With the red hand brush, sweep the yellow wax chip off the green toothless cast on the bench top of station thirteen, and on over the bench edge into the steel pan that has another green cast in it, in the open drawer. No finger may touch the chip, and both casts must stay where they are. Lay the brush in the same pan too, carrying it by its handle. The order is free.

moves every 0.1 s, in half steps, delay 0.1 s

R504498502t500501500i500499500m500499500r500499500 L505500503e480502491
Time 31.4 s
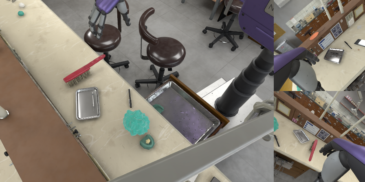C556 R468682473500600500418500443168t526481716i537682718m507683719r478684713l451681680e545668588 L669683208501600500582500557168t526519716i537317718m507317719r478316713l451319680e800662268

R495502497498508499500t500509501i500491501m500491500r500491500l500494504
R483510485496522498500t500512501i500486501m500488500r500488500l500491505
R473518477495532497500t500516501i500486500m500488500r500488500l500493504
R471520471495536497500t500513500i500489500m500488500r500488500
R471518471496536500500t500513500i500488500m500488500r500488500l501492504
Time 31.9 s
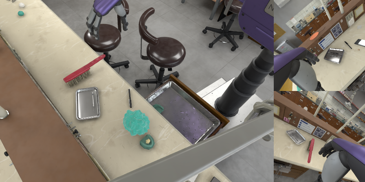C556 R463685469502600497407501462141t526499718i537665719m507668719r478669713l451671685e542672580 L669683208500600500582500557168t526519716i537317718m507317719r478316713l451319680e799665268

R471516471496536500500t500513500i500487500m500488500r500488500l501490504
R471518471495536502500t500514500i500488500m500488500r500488500l500490504
R470518473495536502500t500512500i500488500m500488500r500488500l500494503
R475520473495534502500t500510500i500488500m500488500r500488500l500490502
R475518473495534502500t500510500i500488500m500488500r500488500l500484502
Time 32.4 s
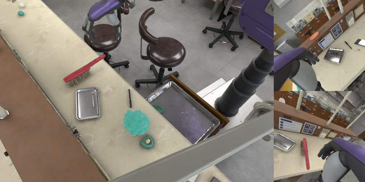C556 R455690461501600491400501496103t526518718i537645719m507649719r478649713l452658690e537677565 L669683208500600499582500557168t526519716i537317718m507317719r478316713l451319680e799665268

R475518473495536502500t500509500i500488500m500488500r500488500l500488501
R475518473494536504500t500509500i500488500m500488500r500488500l500495498
R478520472494536504500t500509500i500488500m500488500r500488500l500494499
R479520473496536505500t500509500i500488500m500488500r500488500l500490500
R478520472496536505500t500509500i500495500m500489500r500489500l500489500
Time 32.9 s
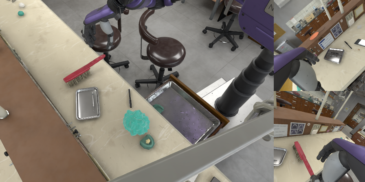C556 R448696453496599485405501530069t526532718i537626719m507629719r478630713l452640691e534683549 L669683208500600500582500557168t526519716i537317718m507317719r478316713l451319680e799664268

R478520472496536505500t500509500i500496500m500495500r500495500l500490500
R479518473496536505500t500499500m500499500r500497500l500491500e490508421
R480518471497536505500t500504499i500495499m500498499e491504419
R482518472497534505500t500502500i500499500m500498500l500498500
R485516475497528505500t500505500i500498500m500499500l500499500
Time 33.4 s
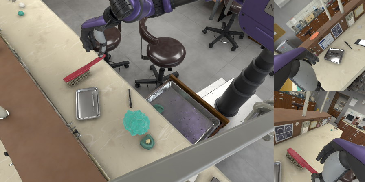C556 R441700446489598483419501558057t526538717i537620719m507623719r478623713l452627691e533685536 L669683208500600499582500557168t526519716i537317718m507317719r478316713l451319680e799665268

R491510485497518505500t500510499i500496500m500498500
R498502495498508504500t500501500i501500500m500499500
R502498501i500503500
Rm500501500
hold
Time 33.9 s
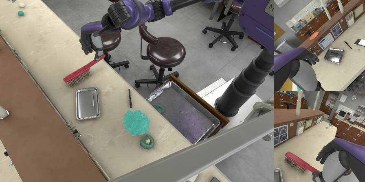C556 R439702444485597483426500567053t526542717i537622719m507622719r478623713l452627691e532686527 L669683208501600500583500557168t526519716i537317718m507317719r478316713l451319680e799664268

R502498501500500500500
R502502501t500504500i500496500m500495500r500495500l500495500
R502520501m500495500
R501540503t500504500i500496500r500495500l500495500
R500554504t500503500i500496500m500495500r500495500l500495500
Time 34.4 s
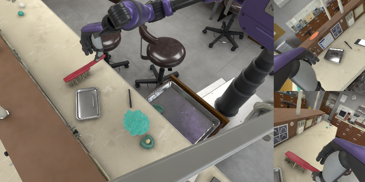C556 R439707444485597483426500567046t527546717i537618719m507618719r478618713l452622691e533688528 L669683208500600500582500557168t526519716i537317718m507317719r478316713l451319680e799664268

R500556504t500503500i500496500r500495500l500495500
R501546503t500503500i500496500m500495500r500495500l500494500e510516493
R501536503t499503500i500496500m500495500r500495500l500494500e504510491
R501518503t499503500i500496500m500495500r500495500l500494500
Rt500504500i500496500m500495500r500495500l500494500
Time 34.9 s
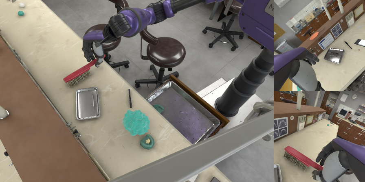C556 R439719444485597483426500567035t526550717i536612719m507610719r478610713l452613691e536693530 L669683208501600500583500556168t526519716i537317718m507317719r478316713l451319680e799664267

Rt500504500i500495500m500495500r500495500l500494500
Rt500504500i500495500m500495500r500495500l500494500
Rt500504500i500495500m500495500r500495500l500494500
Rt500504500i500495500m500495500r500495500l500494500
Rt500504500i500495500m500495500r500495500l500494500
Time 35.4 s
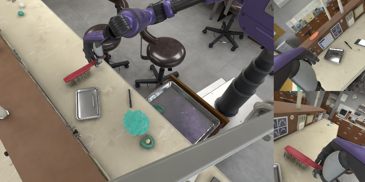C556 R439718444485597483426500567022t527556717i536605719m507602719r478603713l451604692e536693530 L669683208501600500583500557168t526519716i537317718m507317719r478316713l451319680e799664268

Rt499500500i501500500m500495500r500495500l501494500
Rt500505499i500498499m500499499r500497500l501500500
Rt501515496i500493497m500498498
Rt502524493i499488496m500496497
Rt502524492i499488496m500494497
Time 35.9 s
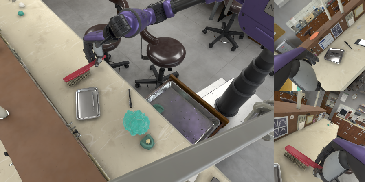C556 R439719444485597483426500567018t527559717i537604719m507601719r478598713l452601692e536693530 L669683208501600500583500557168t526519716i537317718m507317719r478316713l451319680e799664267

Rt502523493i499486496m500493497r500497499l500499500
Rr500496498
R504494502
hold
hold
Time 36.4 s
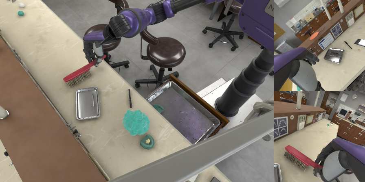C556 R439718444485597483426500567017t527559717i537604720m507601719r478597712l452600692e536693531 L669683208501600500583500556168t526519716i537317718m507317719r478316713l451319680e799664267

hold
R507474503498500504500
R513452500495500506500
R529436476495502506500i499485495r500499500
R542436451497502503500e490482440
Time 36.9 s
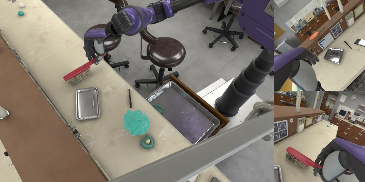C556 R441710443481596480426499568017t527560717i537604720m507600719r478596712l452601692e536692530 L669683208501600500583499556168t526519716i537317718m507317719r478316713l451319680e799664267

R543448440499502502500e483468442
R537462449e465432475
R533472458e457408498
R531470461497500497500e461400500
R537464453495500496500e465398484
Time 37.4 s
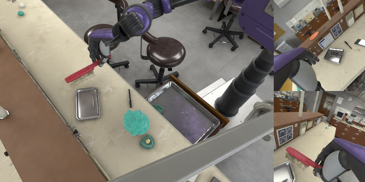C556 R451702429479596482428497570017t527560717i536604720m507600719r478597712l452600692e528675527 L669683208501600500582500557168t526519716i537317718m507317719r478316713l451319680e799664268

R543460445e469398471
R550462435495500496500e474400455
R555460424e480402438
R560460417496500494500t500522493r501498499e486402425
R563462415498502495500e495410416
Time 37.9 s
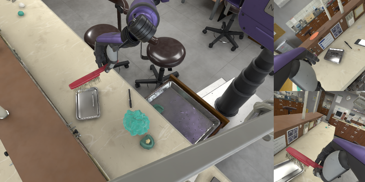C556 R464694411479596481430499572017t527560717i536604720m507601719r478597712l452600692e522648517 L669683208501600500582500557168t526519716i537317718m507317719r478316713l451319680e799664268

R566468414497502497500e502422410
R567472412495502496500e508428407
R567478412495502496500r500499500e513428409
R565480411495502497500e520424404
R567484412496502498500e527424402
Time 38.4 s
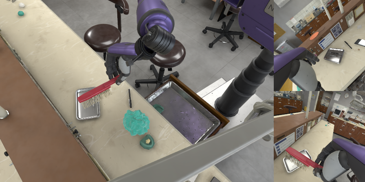C556 R479689389480596481433501574017t527560717i536604720m507600719r479597712l452600692e523631499 L669683208501600500582500557168t526519716i537317718m507317719r478316713l451319680e799664268

R567486412495502497500e534420401
R568490415495502496500e541426400 Le482500492
R566486414495504497500e549434397
R566488414495504497500e551462398
R567488412495502497500e549496399
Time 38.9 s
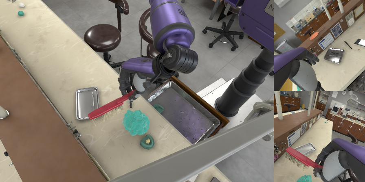C556 R498687363481596480438504578017t527560717i536604720m507601719r478597712l452600692e535607470 L669683208501600500582500557168t526519716i537317718m507317719r478316713l451319680e799665267

R566492414496502500500e549518404
R564502417496502500500e552524405
R564520419493502501500e551532413
R557534425493502501500
R552546436
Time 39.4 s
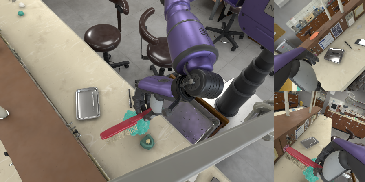C556 R514690340482596479441506581017t527560717i536604720m507601719r478597712l452600692e549610447 L669684208501600500582500557168t526519716i537317718m507317719r478316713l451319680e799665267

R544558448494500504500e539566439
R534558459494500504500
R524548471
R515532487
R506514496
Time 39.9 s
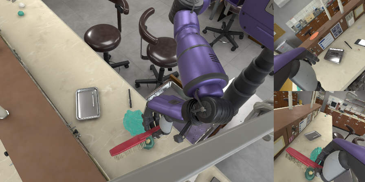C556 R522703330482596479442507581017t527560717i536604720m507600719r478597712l452600692e556620436 L669683208501600500582500557168t526519716i537317718m507317719r478316713l451319680e799664268

hold
R502494505497500501500
R503496503t499521493i499484494m501494498
R503508503497500503500
R501528507493498506500
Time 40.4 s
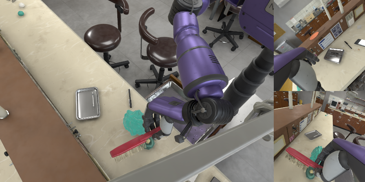C556 R522704329481596478442508581017t527559717i536604720m507601719r478597712l452600692e556621436 L669683208501600500582500557168t526519716i537317718m507317719r478316713l451319680e799664268

R504540511492498507500e489546510
R506530511e496546500 L505498504
R521512516496500500500e494530504
R539502531493500497500e478520523
R557498548485500493500e460514550
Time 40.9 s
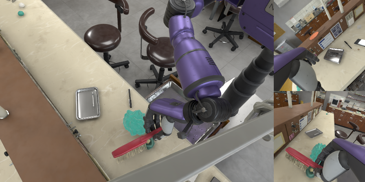C556 R526711333479593471441511580017t526559717i536604719m507600719r478597712l452600692e549627443 L669683207501600500583500557168t526519716i537317718m507317719r478316713l451319680e799664268

R573500562484500488500e452524562
R578496571485496489500
R573494580493486490500
R564490582503476495500
R556488583511474501500
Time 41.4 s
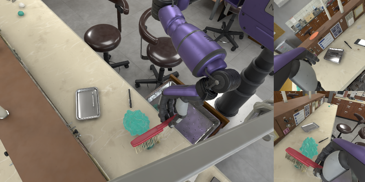C556 R545711351488590458433524570017t527559717i536604719m507600719r478597712l452600692e535630465 L669683208501600500583499556168t526519716i537317718m507317719r478316713l451319680e799664268

R555490581519474507500e488474525
R553492577524474511500e503430503
R543492568523480513500e507430494
R533496553521486512500e511462485
R522500534516490508500e510492483
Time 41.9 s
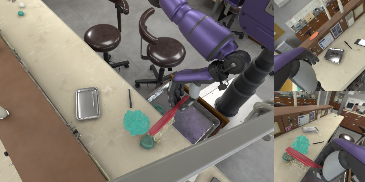C556 R557710371486594468418507556017t526559717i536604719m507600719r478597712l452600692e534618469 L670684208501600500583499556168t526519716i537317718m507317719r478316713l451319680e799664268

R509494513509496504500e508496486
Le478506490
R501496498e503504495
hold
hold
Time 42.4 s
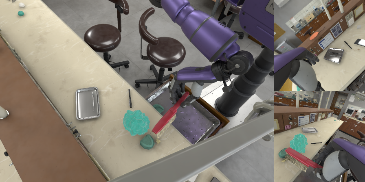C556 R558710372485595472417503555017t526559717i536603719m507600719r478597713l452600692e535616467 L669683207500600500582500557168t526519716i537317718m507317719r478316713l451319680e799664268

R489492482499492502500
R469492453499482502500
R452490427499474502500e498490504
R444488417499470502500e499490502
R439488413498468504500e499496502
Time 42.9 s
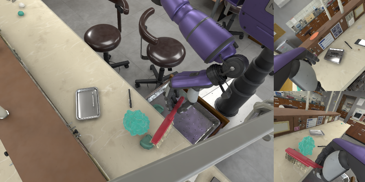C556 R549710359490596472408502540017t526559717i536603719m507600719r478597713l452600692e535614467 L669684208501600500582499557168t526519716i537317718m507317719r478316713l451319680e799665268

R435484411494470504500e497500501
R435492415492472503500e496512500
R436496418491474505500e498522499
R449498435490480507500e499522493
R464492453489488506500
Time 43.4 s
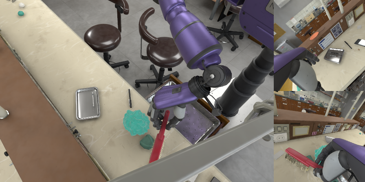C556 R534709338498596473402503518017t526559717i536603719m507601719r478597713l452600692e536613465 L669683208500600500582500557168t526519716i537317718m507317719r478316713l451319680e799664268

R485492480489494504500
R496492494
hold
R502496501
hold
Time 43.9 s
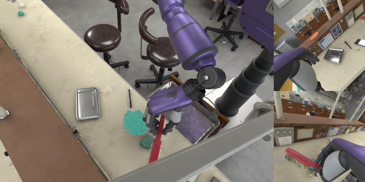C556 R531709333497595469401502513017t526559717i536603719m507601719r478597713l452600692e536613466 L669683208501600500582500557168t526519716i537317718m507317719r478316713l451319680e799664268

R502496501497500503500
R512500503498502508500
R531506505501504518500
R538520504501502522500
R527536504500502515500
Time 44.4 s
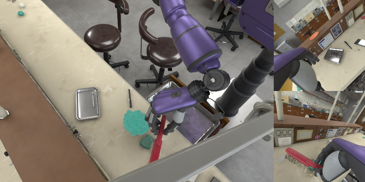C556 R534711333487594469401491515017t526559717i536603719m507601719r478598713l452600692e538614461 L670683208501600500583499557168t526519716i537317718m507317719r478316713l451319680e799664268

R512540508499502506500e508534477
R505526518e501520494
R510508527
R513498539
R514496546
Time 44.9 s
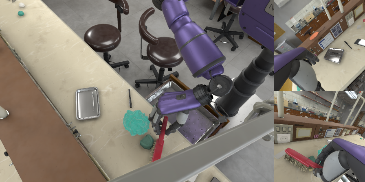C556 R537717339484594469402488515017t526559717i536603719m507601719r478598713l452600692e538616461 L670683208501600500583500556168t526519716i537317718m507317719r478316713l451319680e799664268

R515498549
R517498550
R515496553e486504526
R516496551e490500522
R513498543
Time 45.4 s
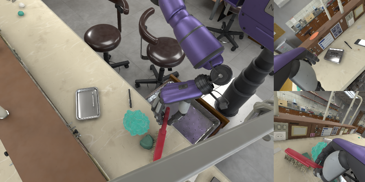C556 R540717351484594469402488515017t526559717i536603719m507601719r478598713l452600692e534615468 L669683208501600500583499556168t526519716i537317718m507317719r478316713l451319680e799665267

R509496528
R506500516
hold
hold
hold
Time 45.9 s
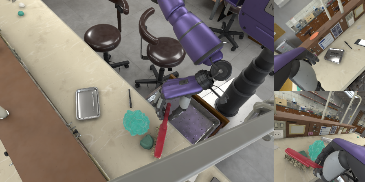C556 R541717355485594470402489515017t526559717i536603719m507601719r478598713l452600692e533614472 L669683208501600500582500557168t526519716i537317718m507317719r478316713l451319680e799664268

R502472501503500499500t501522494m500495499r500497499
R497454505503498499500
R490454535503490499500e485474548
R480474572500484500500e470480590
R470490594496480498500e460492625
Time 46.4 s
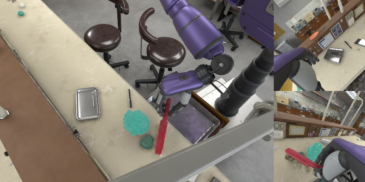C556 R539710362486595472401488509017t526559717i536603719m507601719r478597713l452600692e530608481 L670683208501600500583500556168t526519716i537317718m507317719r478316713l451319680e799664268

R465500600496478498500e460508640
R461500594498480499500e469506640
R463502591501482498500e478508633
R470508574502486496500e488520602
R475498546498492499500e494512570
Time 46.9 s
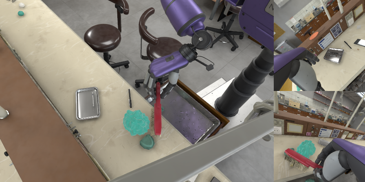C556 R531711384493595469401489491017t526559717i536603719m507601719r478597713l452600692e524607511 L669683208501600500583499556168t526519716i537317718m507317719r478316713l451319680e799665268

R489498524500496500500e498508528
R498498508e499512497
hold
hold
hold
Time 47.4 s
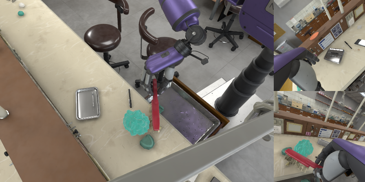C556 R528711388494595470401490488017t526559718i536603719m507601719r478597713l452600692e523608522 L669683208501600500583500556168t526519716i537317718m507317719r478316713l451319680e799664268

hold
hold
R502496501
hold
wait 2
R498520504492500498500
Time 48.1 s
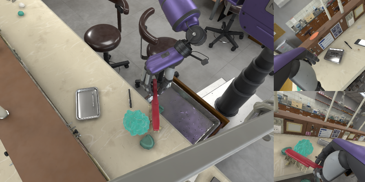C556 R528711388494595470401490488017t526559718i536603719m507601719r478597713l452600692e523608521 L669683208501600500583500557168t526519716i537317718m507317719r478316713l451319680e799664268

R497540505487498499500
R503536503490490498500
R510510498495482496500
R506494492498476495500
R498494490499470493500
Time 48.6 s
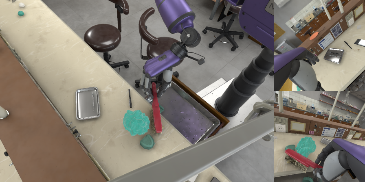C556 R529718387501594465403492477017t526559718i536603719m507600719r478597713l452600692e522614530 L670683208501600500583500557168t526519716i537317718m507317719r478316713l451319680e799664268

R489498491499468493500e504500544
R487496490496468494500e506496536
R491494487498468495500e503502528
R493490486498468495500e502498514
R503494495497472497500
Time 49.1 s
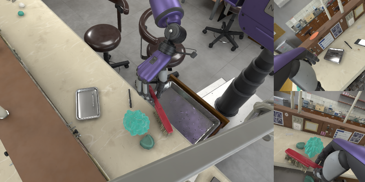C556 R527718383517594471415499448017t526559718i536603719m507600719r478597713l452600692e524610539 L669683208500600500583500557168t526519716i537317718m507317719r478316713l451319680e799665268

R514496502496478498500
R525492507496488498500
R529494513496496498500
R519496511
R509498504498500499500
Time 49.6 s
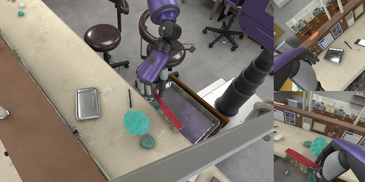C556 R532718385521594472421499438017t526559718i536603719m507600719r478597713l452600692e524610543 L669683208501600500583500556168t526519716i537317718m507317719r478316713l451319680e799665267

hold
hold
hold
hold
R503498503
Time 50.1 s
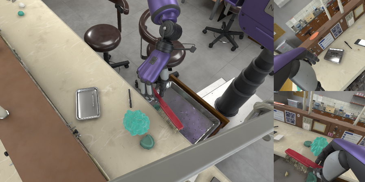C556 R532718385522594472422500438017t526559718i536603719m507600719r478597713l452600692e524610543 L669683208501600500583500557168t526519716i537317718m507317719r478316713l451319680e799665267

R505498504
hold
hold
hold
R524496505498494499500
R549494509497490501500e499502488
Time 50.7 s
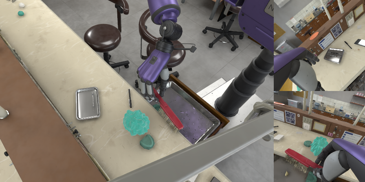C556 R533718385522594472422500438017t526559718i536603719m507600719r478597713l452600692e524610544 L669683208501600500582500557168t526519716i537317718m507317719r478316713l451319680e799665267

R574494512497486501500e499500488
R588496514497484501500t502523492i500486495m500494497e498508490
R592516516497482501500e495520487
R584534514498484499500e492532479
R561556511499488497500
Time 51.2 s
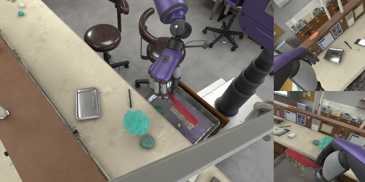C556 R553719388522594474431496428017t526559717i536603719m507600719r478597712l452600692e524613543 L669683208501600500583499556168t526519716i537317718m507317719r478316713l451319680e799664268

R537572506499492497500
R517574506e491552481
R507558503498498495500e494542484 Le483502490
R503538503
R501524503
